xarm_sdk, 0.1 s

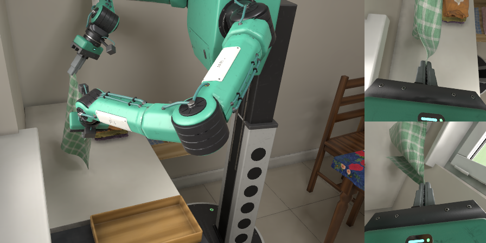R 575 -43 1173, 57 11 -82, 52 72 46, 2. L 543 135 1027, 13 -60 -79, -99 -8 -10, 2. Base. Camera 524 1142 1633, -25 -84 -49, -97 25 7
right.set_servo_cartesian([575.2, -42.7, 1172.7, 150.4, 20.3, 132.7])
right.set_gripper_position(12)
left.set_servo_cartesian([543.2, 135.2, 1026.7, -172.5, -37.1, -90.0])
left.set_gripper_position(13)
base.move(0.0, 0.0, 0.0)

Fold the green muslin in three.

right.set_servo_cartesian([578.6, -49.1, 1161.6, 151.7, 16.3, 127.1])
right.set_gripper_position(3)
left.set_servo_cartesian([544.5, 145.5, 1032.8, -171.6, -30.7, -88.7])
left.set_gripper_position(5)
